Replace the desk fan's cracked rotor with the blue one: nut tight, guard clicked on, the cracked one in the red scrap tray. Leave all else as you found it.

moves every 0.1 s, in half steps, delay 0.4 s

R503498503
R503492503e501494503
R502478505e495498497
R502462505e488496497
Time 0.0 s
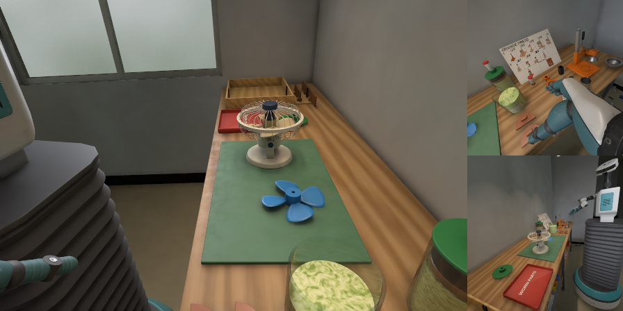C529 R464555284552568551564509424096t515488623i521606624m504606625r487607622l472604602e364496233

R502450505e488488497
R502442505e489474499
R502448505e492478498
R505452504e493484497
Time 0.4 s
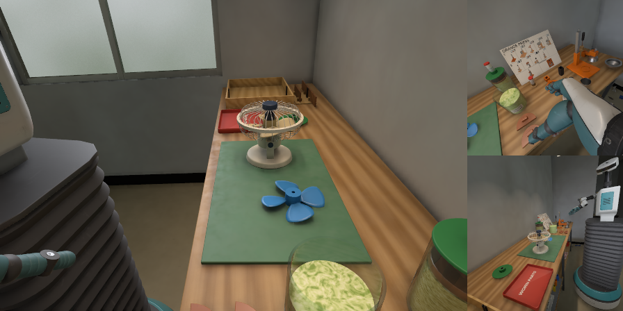C529 R464552284552568551564509424096t515488623i521606624m504606625r487607622l472604602e364495232

R505462504e495488497
R505464504e495486497
R505464504e496482498
R505470504e496482498
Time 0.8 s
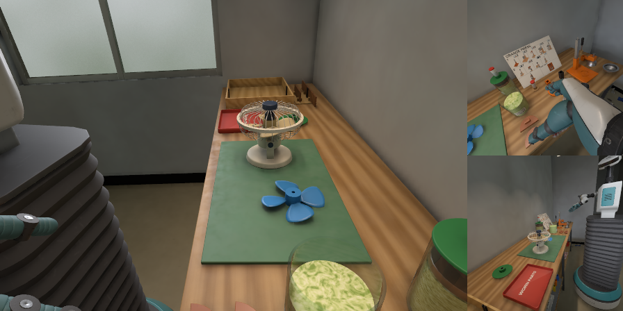C529 R464541284552568551564509424096t515488623i521606624m504606625r487607622l472604602e361492232

R503472503e497480501
R503476503e498482499
hold
hold
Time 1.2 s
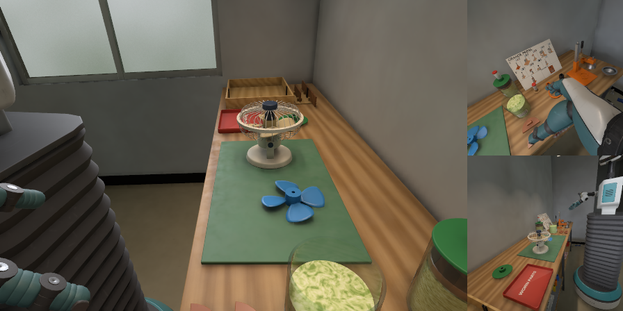C529 R464534284552568551564509424096t515488623i521606624m504606625r487607622l472604602e360490232

hold
hold
hold
hold
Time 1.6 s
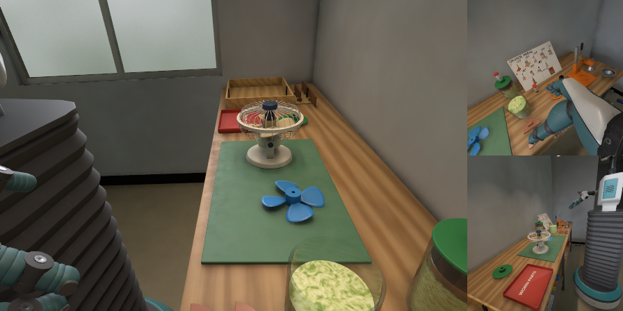C529 R464531284552568551564509424096t515488623i521606624m504606625r487607622l472604602e360488232

B501501503
B502504510
B503508519
B505512528
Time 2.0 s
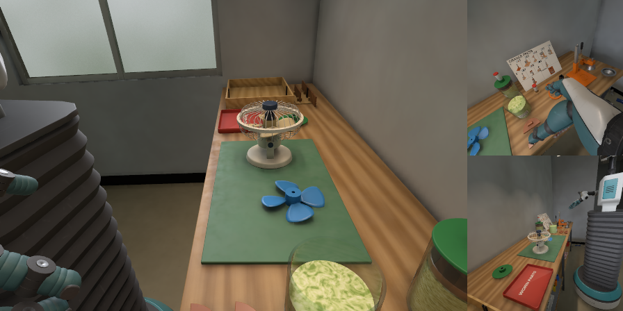C529 R464531283552568551564509424096t515488623i521606624m504606625r487607622l472604602e360489232

B507515536
B508519544
R508498506 B509522551
B510525559
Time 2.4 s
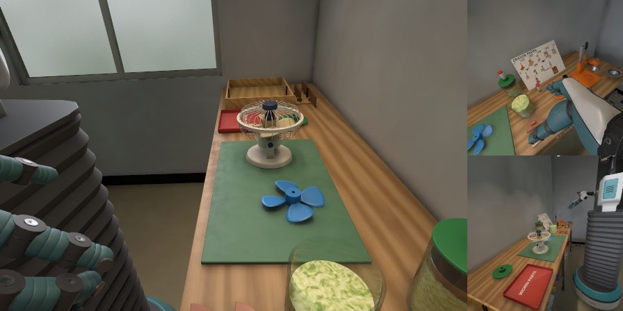C529 R468531289550568554567509426096t515488623i521606624m504606625r487607622l472604602e365489233

B511527564
B512530570
B512532574
B512533577
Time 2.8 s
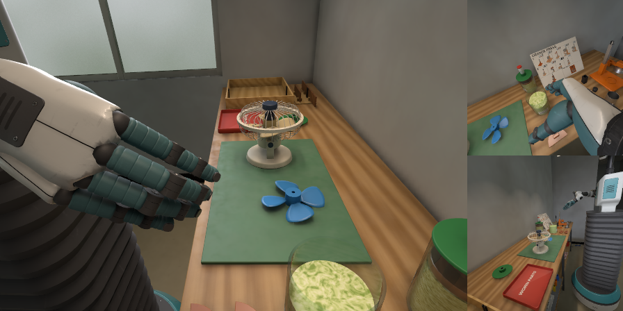C529 R482531310542568560577509437096t515488623i521606624m504606625r487607622l472604602e386489239

B513534580
B513534581
B513534580
B513534580
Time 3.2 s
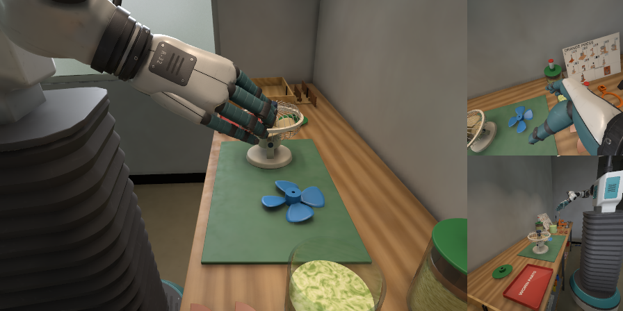C529 R498531346528568568589509455096t515488623i521606624m504606625r487607622l472604602e418489255

B513533578
B512532576
B512530571
B512529568
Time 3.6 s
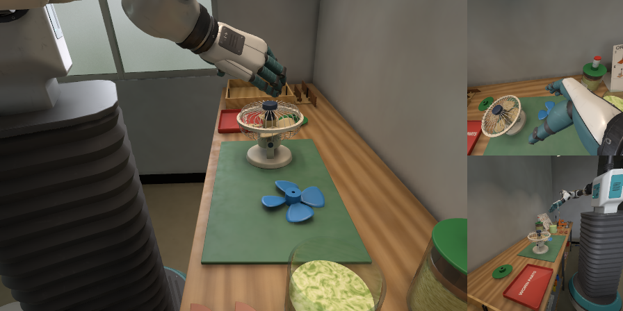C529 R506531390510568572597509478096t515488623i521606624m504606625r487607622l472604602e450489282

B510526561
B509523555
B508520548
B507517541
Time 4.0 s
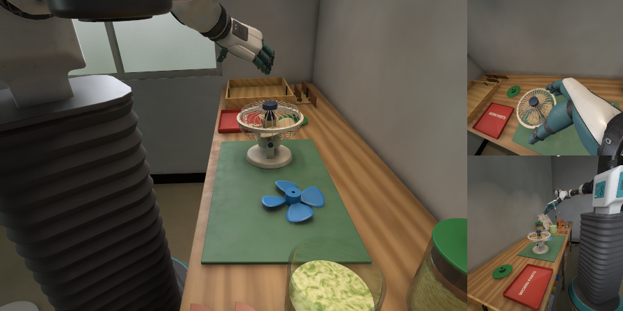C529 R503531431493568573600509501096t515488623i521606624m504606625r487607622l472604602e474489314

B506514533
B505510525
B503506515
B501503506
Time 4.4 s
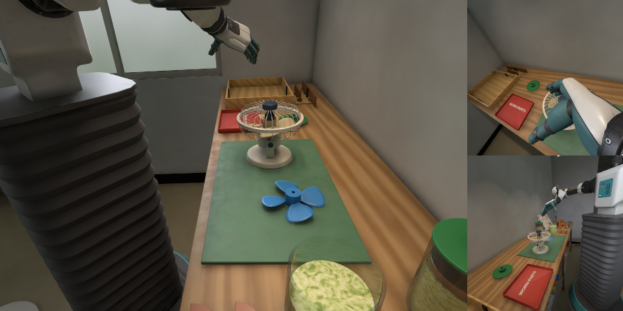C529 R496531460482568571598509517096t515488623i521606624m504606625r487607622l472604602e487488341

hold
hold
hold
hold
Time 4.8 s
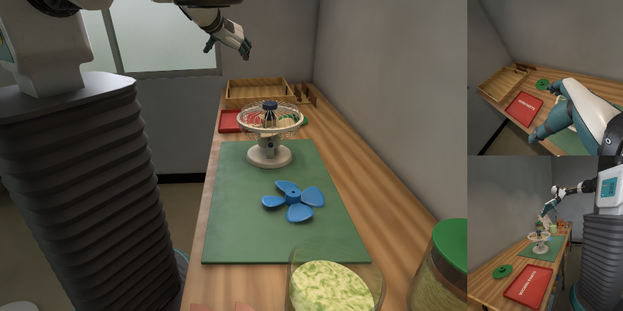C529 R491531471477568569597509523096t515488623i521606624m504606625r487607622l472604602e491488354

hold
hold
R495498506499500502500
R490498507502500505500
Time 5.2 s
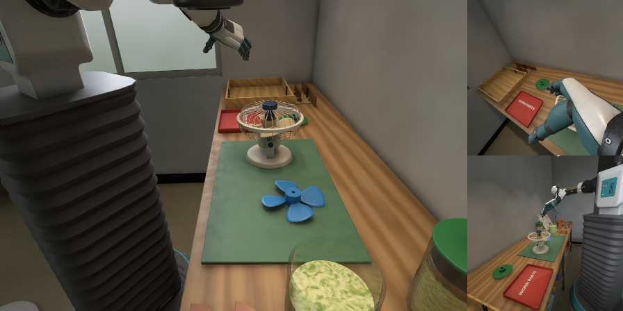C529 R491531470477568569597509523096t515488623i521606624m504606625r487607622l472604602e491489354

R481500509506498511500
R467500514508498521500
R457496518509496528500
R451492521513496534500
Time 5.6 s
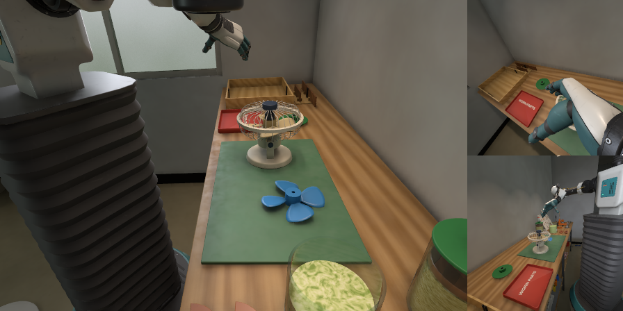C529 R491531470477568569597510523096t515488623i521606624m504606625r487607622l472604602e491490354

R444488521517498541500
R439482523519498549500
R436472525522498557500
R439460527524500562500
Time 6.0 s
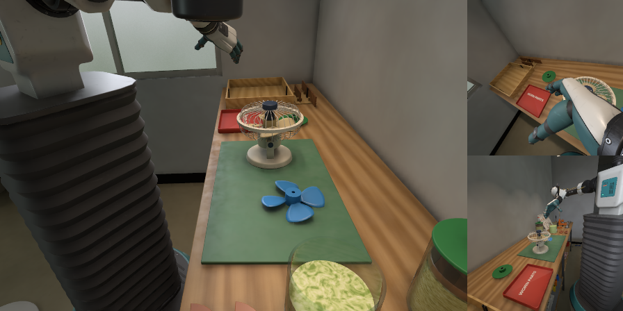C529 R483530472465559573594524526096t515488623i521606624m504606625r487607622l472604602e490492354

R444450525526502567500
R454440523528506572500
R468430521530508578500
R487426518530510582500
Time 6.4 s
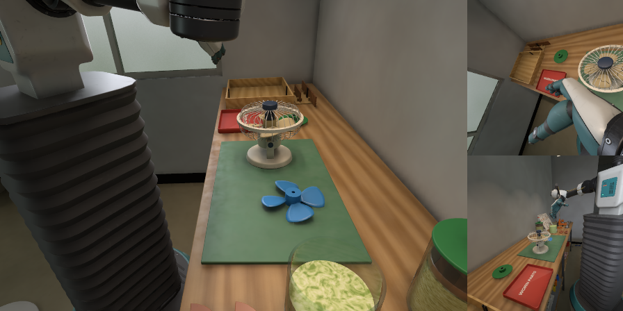C529 R470525477447530579579552533096t515488623i521606624m504606625r487607622l472604602e490498354

R507424514531514587500
R526428510531518587500
R548436505531522591500
R568448500528526592500
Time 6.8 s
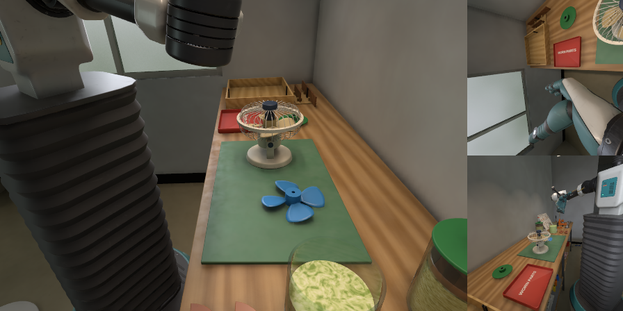C529 R463510480447484583544578543096t515488623i521606624m504606625r487607622l472604602e488505354

R587466494526528591500
R598488488524530592500
R605512482522532591500
R605534478518534590500
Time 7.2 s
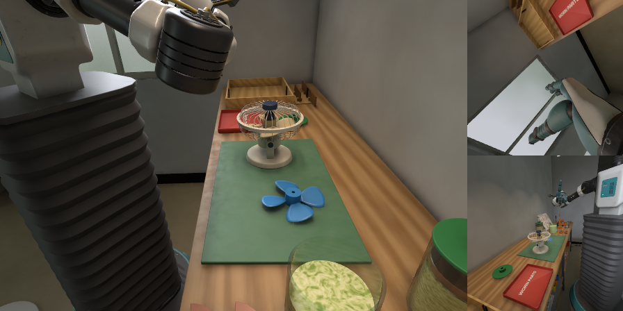C529 R472494481485442580497581559096t515488623i521606624m504606625r487607622l472604602e484514352

R601556472516536589500
R592576467514534585500e460546497
R580590464511534582500e457548498
R562600465507532576500e460536497
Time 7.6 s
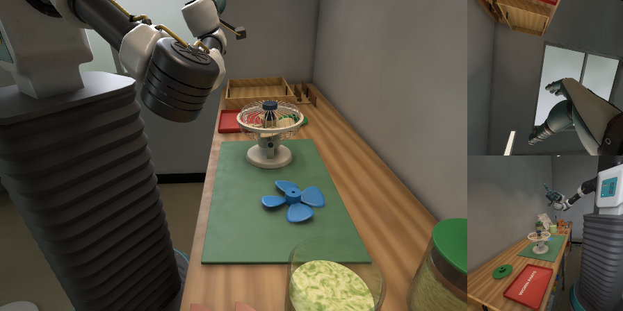C529 R496493476544439566465556575096t515488623i521606624m504606625r487607622l472604602e477523351

R547606464504530572500e464530497
R533606467502526567500
R520602470501524560500
R509596471499522555500
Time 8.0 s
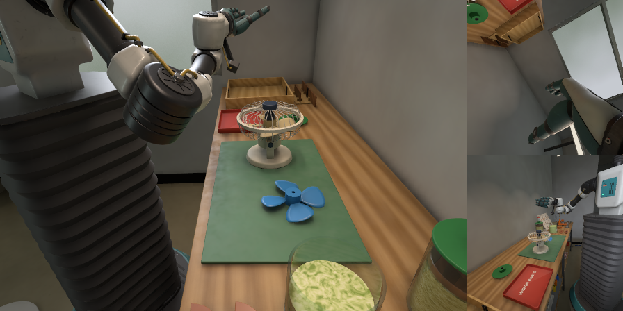C529 R517512468585476546460525588096t515488623i521606624m504606625r487607622l472604602e470532351

R500586476498520547500
R494572480497516540500
R490558484498512534500
R490546489497510525500
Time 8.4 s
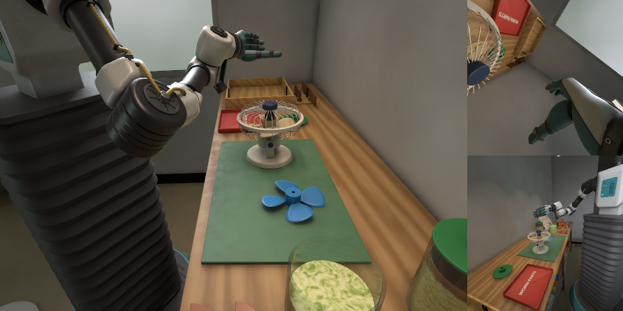C529 R524536459594518529470506595096t515488623i521606624m504606625r487607622l472604602e463537350

R492532494499508517500
R494516499499504511500
hold
hold
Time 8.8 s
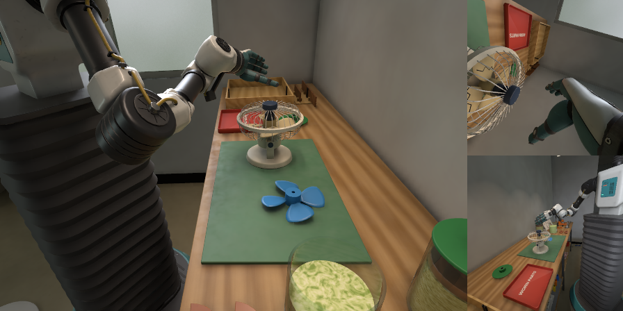C529 R522552454588545518479501598096t515488623i521606624m504606625r487607622l472604602e458540349

hold
hold
hold
R498496508
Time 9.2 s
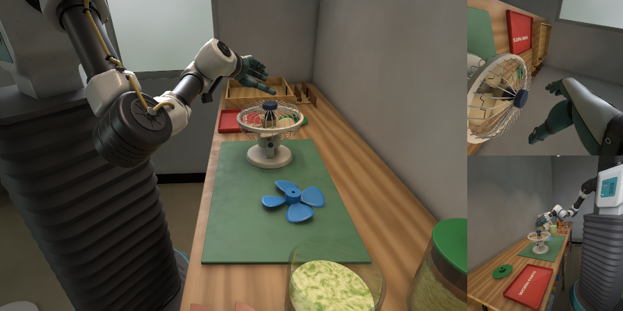C529 R521556453585550516482500598096t515488623i521606624m504606625r487607622l472604602e456542350

hold
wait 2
R498498504
Ri499500500m500490500r500497501
Ri497500500m500466493r500476499l501488505
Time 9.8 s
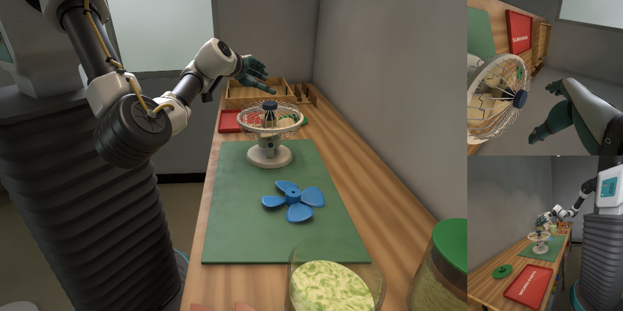C529 R521556453585550516482500598096t515488623i521606624m504606625r487607622l472604602e456543351

Ri495500500m501445471r501442481l505457504
Ri495500500m502452457r502441455l507438480
Rm502474462r503463451l505451456
Rm501493480l503479459
Rm500498493
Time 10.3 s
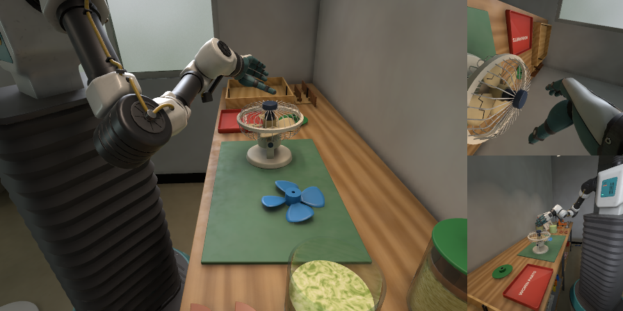C529 R521556453585550516482500598096t515488623i520606624m504592624r487599623l472601604e456543351

Rm500500495r500500497l500501492
Rr500500498
Rr500500498l500501497
Rr500500498
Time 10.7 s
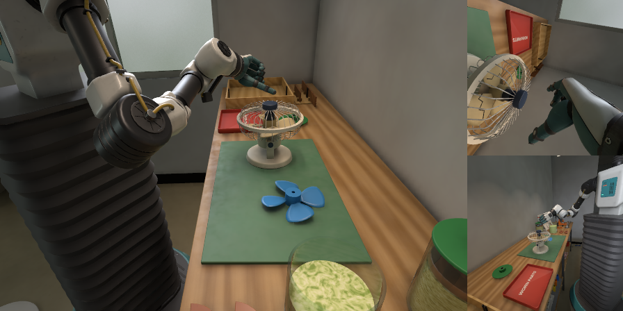C529 R521556453585550516482500598072t515488623i515605624m506544579r490539573l479538568e456543351

Rr500500498
hold
Rr500501499
Rt500505502i500490502r500501499
R497506505498506504500t500512502i500483502
R495514511498512508500t500511501i500484501
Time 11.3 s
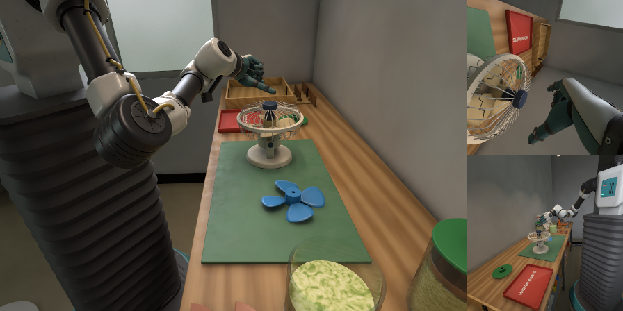C529 R521556453585550516482500598072t515488623i515605624m506544574r490539567l479539560e456543351

R491518514499516511500t500512500i500489500
R490520513499516513500t500510500i500496500
R492522512499516513500t500511500i500495500
R495522511499516513500t500504500i500495500r500500499
R496522509499516513500t501518498i502479497m500500497r500500497l500500498
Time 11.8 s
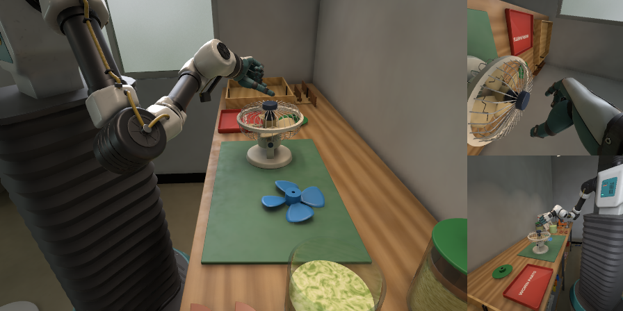C529 R521558454584553511487499599052t515499625i515588626m506544574r490540567l479539560e451550356

R498520508499514511500t500502500i500497500m500499500r500500499l501500500
R506522507499508506500i499505500m500500501r500500501
R514522504498504504500l500500501
R517520501
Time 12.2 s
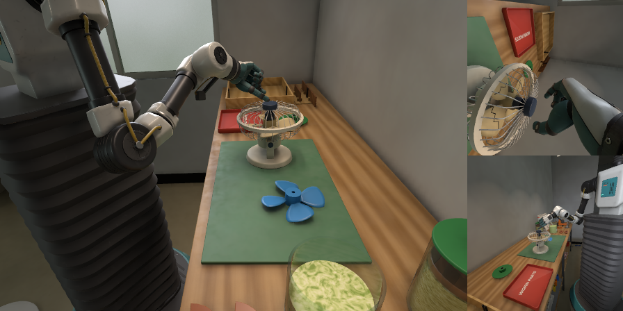C529 R519563455579561501499500600038t515510625i515581626m506544574r490540566l479539560e441561371

R517516501i500501500
R509510500
R502502501
hold
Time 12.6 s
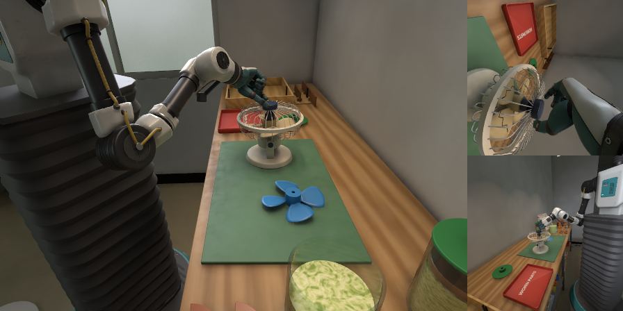C529 R521568456576565496505500600036t515512625i515581625m506544575r490540566l479539560e438564377

hold
hold
hold
hold
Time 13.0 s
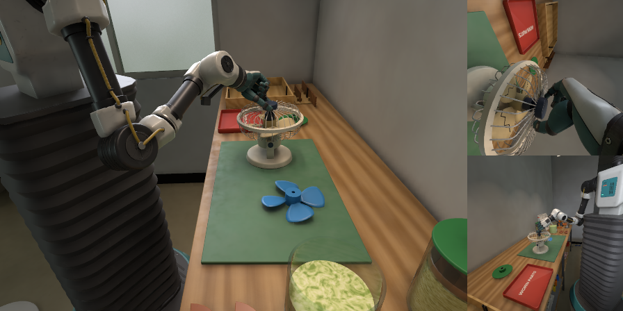C529 R523570455576565496505500600036t515511625i515582625m506544575r490540566l479539560e440563376

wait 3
Rt500505500i500495500
hold
Ri500495500
Rt499504500i500495500
Rt499504500i501500500
Rt500504500i500501500
Rt500501500i500498500
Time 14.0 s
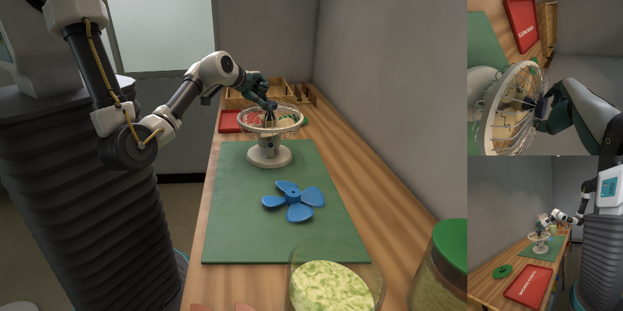C529 R523570455576565496505500600031t515515625i515578625m506544575r490540566l479539560e440563376

Rt501511498i501487498m500500498r500500498l500500499
Rt502521495i503477495m500500497r500500497l501500497
Rt502528492i503471492m500500497r500500497
Ri503472492m500500497r500500497l501501497
Rt502528492i503471492m500500497r500500497
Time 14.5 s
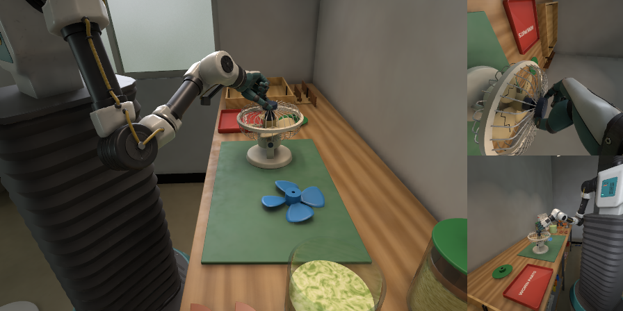C529 R523570455576565496505500600027t515518625i515577625m506544575r490540566l479539560e440563376

Ri504471492m500500497r500500497l500500498
Rm500500497r500500497l500500498
hold
Rm500500497r500501497l500501498
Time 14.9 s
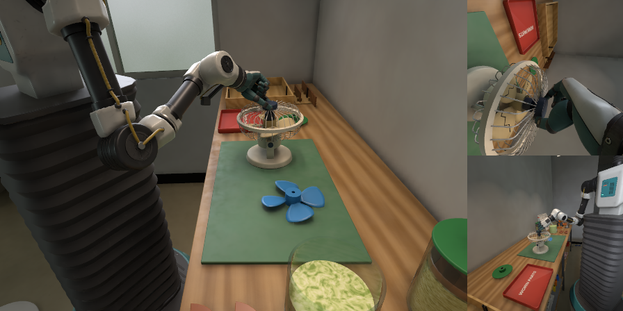C529 R523570455576565496505500600024t515521624i514575625m506544571r490540562l479540556e440563376

R499494502
R499490502m500500497l500501498
R499484502r499501499l500501498
R499480502
R497472501m500501498r500501499
R496476500
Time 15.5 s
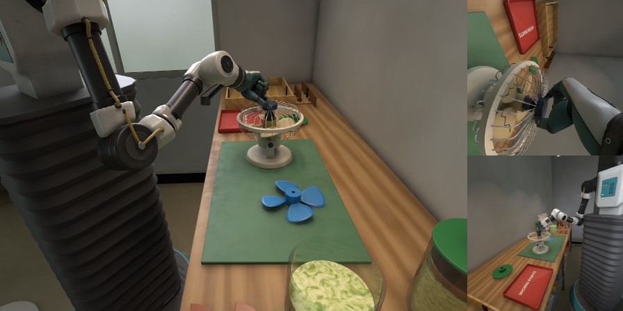C529 R523570455576565496505501600024t515521624i514575625m506544566r490541558l479541553e440563376

hold
R498492504t501528492r499502499
hold
hold
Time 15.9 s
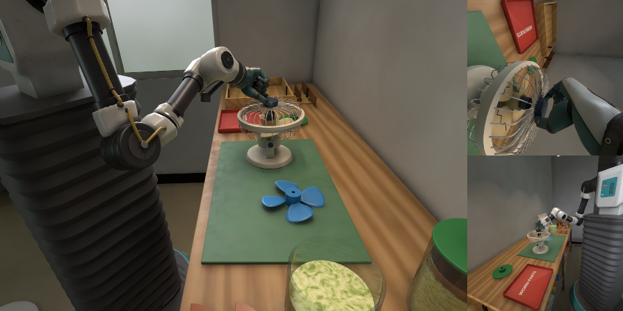C529 R523567455576564496505501600024t516520624i514575625m506544563r490542557l478542551e442563376

hold
R502468501
R512442499
R538434493500498500500
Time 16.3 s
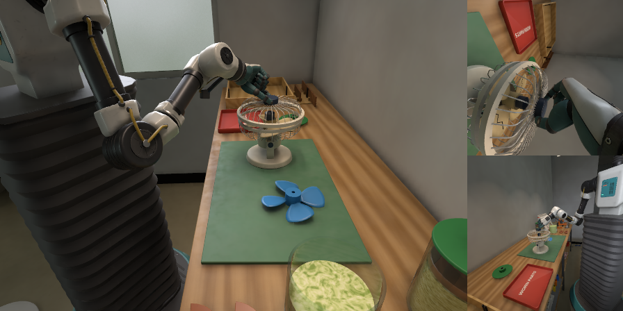C529 R523566455576565496505500600024t515521624i514574625m506545562r490543556l478542551e443562376

R566444486t500528492
R588460481499498502500
R600478478499496502500
R603494477
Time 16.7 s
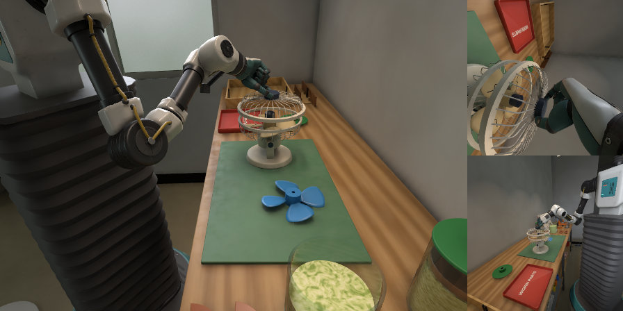C529 R524561455576564496505500600024t515521624i514574625m506545562r489543556l478542551e448560375

R602504479500498500500
R602518479500498500500
R600528480500496500500
R593544479500496500500
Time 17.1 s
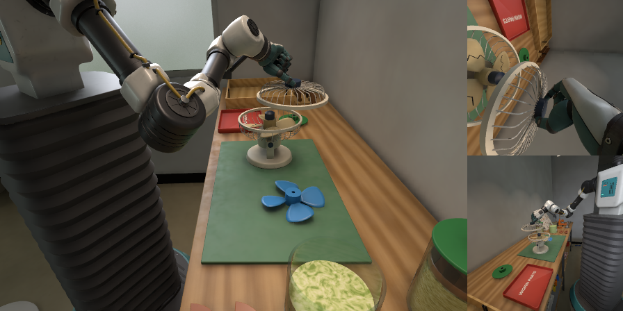C529 R542552451575566497503501600024t514521624i514575625m506545562r489543556l478542551e471539361

R588556481500496500500
R576572484
R561584486498496499500
R541596492
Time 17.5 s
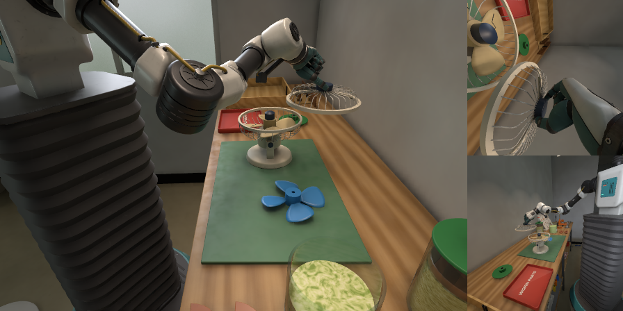C529 R561555447575566498501501600024t514521624i514575625m506545562r489543556l478542551e479533363

R521602498500496500500
R499606502
R485600504497496501500
R478584505
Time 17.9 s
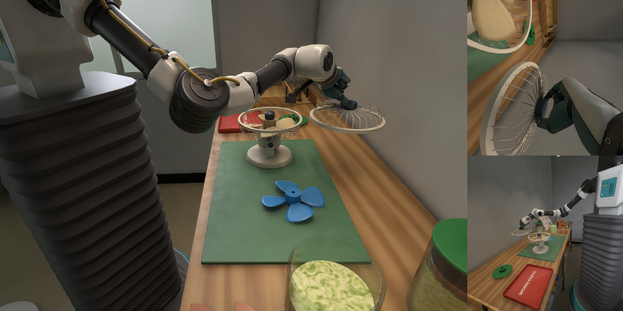C529 R581570442574567500499501600024t514521624i514575625m506545562r489543556l478542551e480539375

R480566504
R488550503
R495540502
R495528502
